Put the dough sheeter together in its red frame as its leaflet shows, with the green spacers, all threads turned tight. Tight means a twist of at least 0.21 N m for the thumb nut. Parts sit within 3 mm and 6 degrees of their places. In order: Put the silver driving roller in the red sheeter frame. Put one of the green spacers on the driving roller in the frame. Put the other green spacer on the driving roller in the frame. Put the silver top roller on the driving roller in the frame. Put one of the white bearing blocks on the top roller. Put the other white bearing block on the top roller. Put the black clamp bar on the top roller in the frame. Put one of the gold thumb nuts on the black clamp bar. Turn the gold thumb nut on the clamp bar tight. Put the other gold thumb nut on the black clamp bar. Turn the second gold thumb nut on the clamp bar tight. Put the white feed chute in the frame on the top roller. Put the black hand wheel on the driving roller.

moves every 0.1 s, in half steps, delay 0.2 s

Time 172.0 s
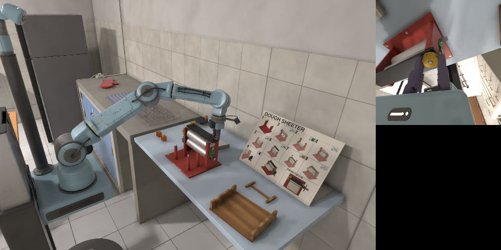C527 R540650502499600500532500405027e458593506

R512502507498398501500
R510502514498392501500
R508500514501394502500
R505500515501392502500
R501502516498392501500
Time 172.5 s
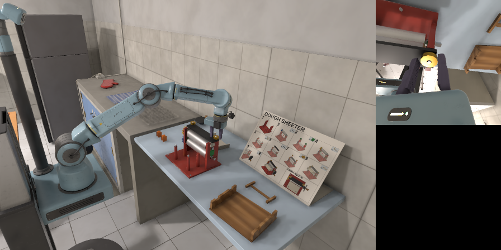C527 R543650504500600500589500455036e461593500

R495500518498392501500
R494500514501392502500
R491500513501392502500
R489502512498394501500
R486500508498392501500
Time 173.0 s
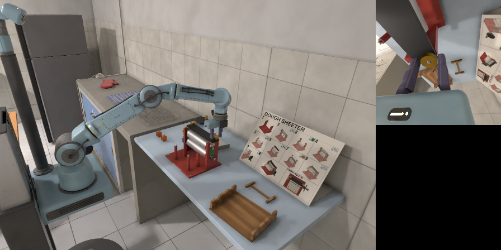C527 R543650508500600500585500553036e462592497

R485500505501392502500
R484500503501392502500
R484500501498392501500
R484500496498390501500
R486500494501392502500
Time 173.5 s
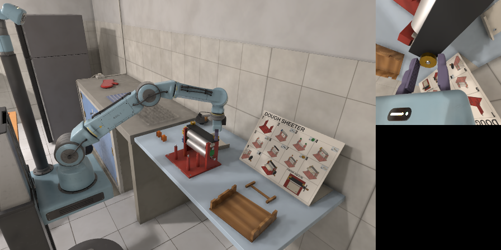C527 R539650510500600500501500600036e460587493

R486500489501392502500
R488500487500392500500
R492500486500392500500
R495500483498392501500
R499500484498394501500
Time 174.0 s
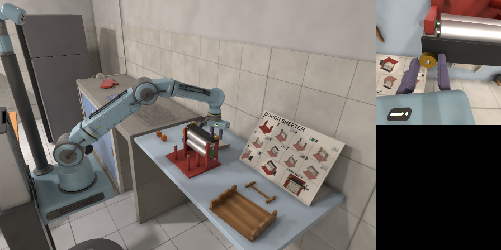C527 R536650508500600500416500554036e458582486

R502500487501400502500
R502500491501436502500
R501500496500476500500
hold
R499500498500500500500
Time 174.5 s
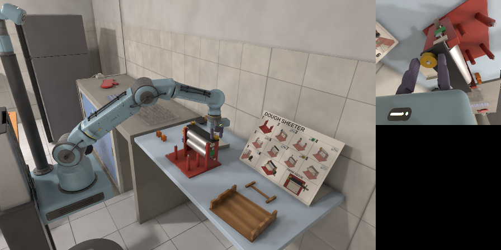C527 R535650504500600500405500469036e459581480

hold
R500500500500502500464
R505500503500510500500
R508500506500522500500
R502500508500554500500
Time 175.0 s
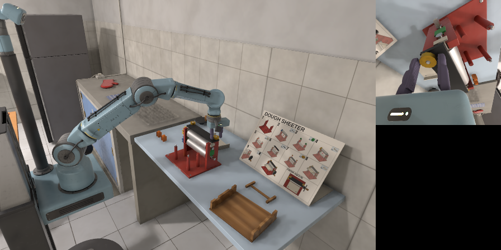C527 R535650504500600500405500468032e459581479

R502500512499586498500
R502500514501604498500
R504500513501608498500
R508500512499610498500
R509500510499612498500
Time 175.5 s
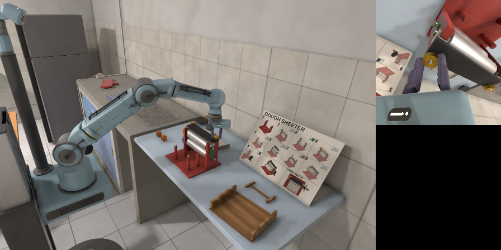C527 R536650506500600500403500525027e459582484

R511500509499612498500
R512498507499612496500
R514498504499612496500
R513498500499612496500
R514498498499614498500
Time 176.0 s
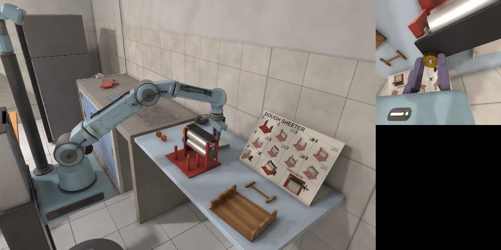C527 R538650509499600500474499596027e460586491

R511498497499612498500
R510498493499614498500
R508498491499612498500
R507498489499614498500
R503498489499610498500
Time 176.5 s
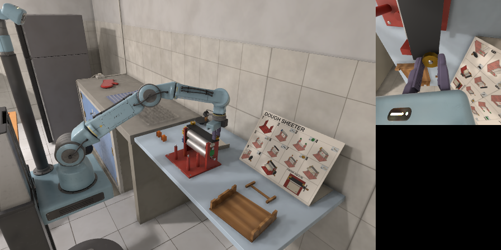C527 R542650508499600500571500571026e461591496

R501496489499596498500
R500496492499574498500
R498496494499562498500
R498496494499560498500
R498496494499544498500
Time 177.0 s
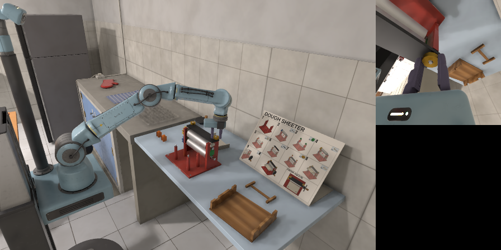C527 R543650505499600500599501488027e461593499

hold
hold
R498498499500504500509
hold
hold
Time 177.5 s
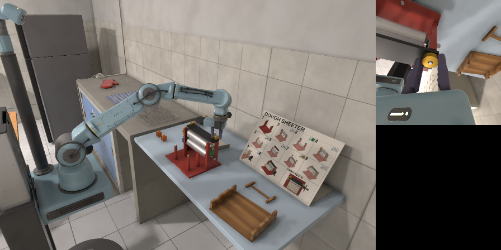C527 R543650504500600500592500461028e460593501

hold
R496498501
R498482501
R500456500
R502426499
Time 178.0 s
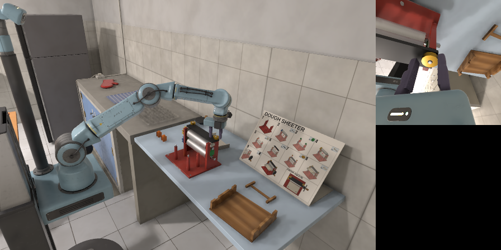C527 R543650504501600500591499459037e460593501

R501408498
R501410498
R498428501
R500458500
R500484500
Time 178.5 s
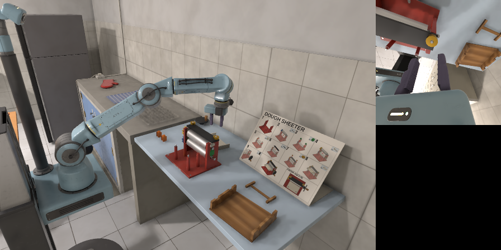C527 R543631504501600500591499459037e462592496

hold
hold
hold
hold
B506499500
B519499500
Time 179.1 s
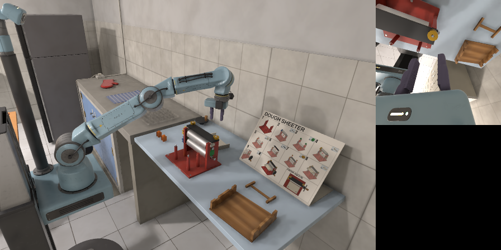C527 R543625504500600500591500459037e464594493

B533500500
B540500500
B537500500
B524500500
hold
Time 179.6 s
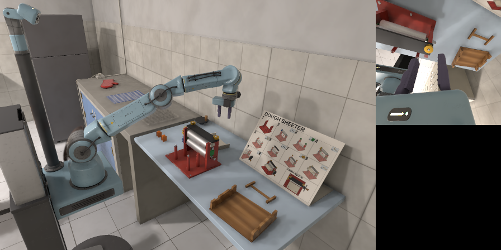C527 R555625512500600500591500459037e474594500

hold
hold
hold
hold
hold
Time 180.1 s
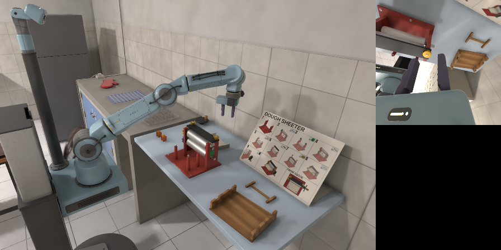C527 R558625514500600500591500459037e479594503

R498526515501510498484
R497554532503520495500
R494578550506528492500
R496594556508534491500
R496600562508538491500
R494602564507538489500
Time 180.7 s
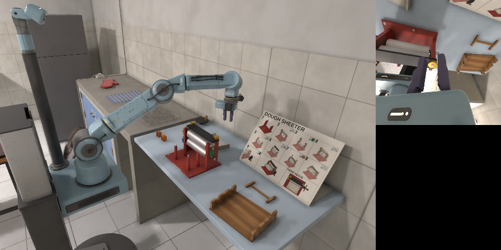C527 R557635520503600502585498448021e474591511

R494602562507536489500
R494602562510536491500
R496600562510536493500
R494596558510536493500
R496578549508528493500
